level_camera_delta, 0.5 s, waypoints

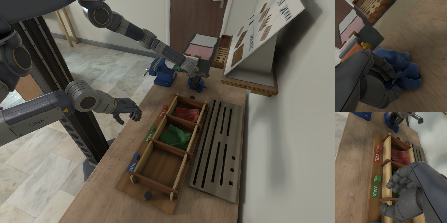R -157 507 423, 0 100 0, 70 0 71, 30, tips 15 24 124, 21 69 125, 4 70 125, -13 70 122, -28 72 109. L 191 688 866, 0 100 0, -54 0 -84, 18, tips 16 -35 122, 21 -67 124, 4 -69 124, -12 -68 122, -28 -70 109. Base. Camera 720, 1 74 68, 100 -1 0

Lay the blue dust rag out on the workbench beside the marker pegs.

R500500501500499500501t500500500i500500500m500500500r500501500l500500500 L500501499500500500489t500495499i500506500m500506500r500507500l500507500 B500500500
